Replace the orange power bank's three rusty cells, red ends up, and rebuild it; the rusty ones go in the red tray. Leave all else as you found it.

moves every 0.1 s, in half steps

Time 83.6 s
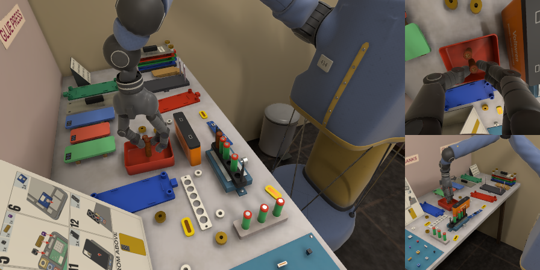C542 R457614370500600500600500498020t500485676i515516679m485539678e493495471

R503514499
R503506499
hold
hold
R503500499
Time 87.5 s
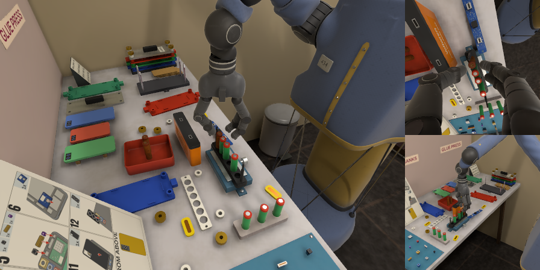C542 R511604372500600500600500498033t500476676i515524679m485539678e500483478

R503530499
R503528499
R503520499
R503508499
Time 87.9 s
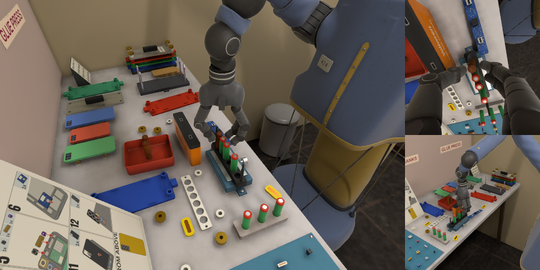C542 R511610372500600500600500498033t500476676i515524679m485539678e498487476

hold
R503498499
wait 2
Rt500508500i500488499
hold
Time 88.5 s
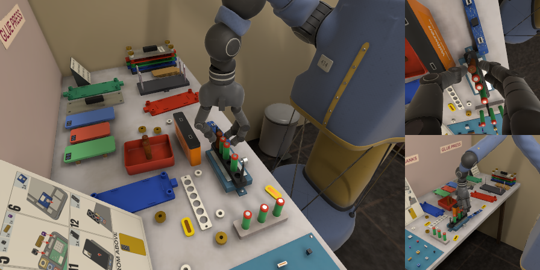C542 R511610372500600500600500498026t500480677i515519678m485539678e498487476

Rt500506500
Rt500506499i500496500
Rt500508499i500494500
Rt500510498i500491499
Rt500511497i500488497
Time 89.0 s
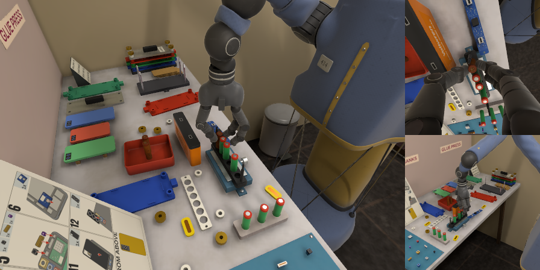C542 R510609372500600500600500498021t500483678i515515680m485539678e498487476

Rt500512495i500486495
Rt500512494i500484493
Rt500511493i500482491
hold
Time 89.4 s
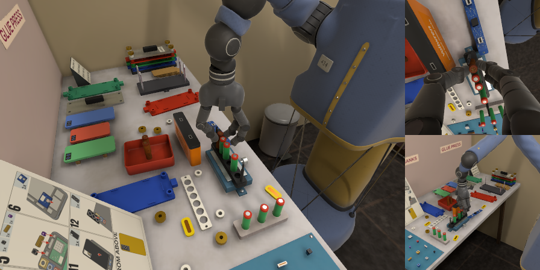C542 R511610372500600500600500498020t500484676i515515679m485539678e498487476

hold
R503494499
R503488499
R503482499
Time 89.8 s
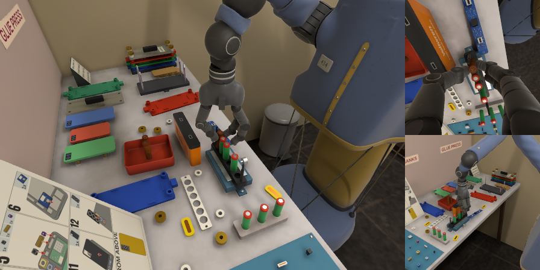C542 R511609372500600500600500498020t500484676i515515679m485539678e498487477

R503480499
R501478498
R501480498e507488503
R503486499
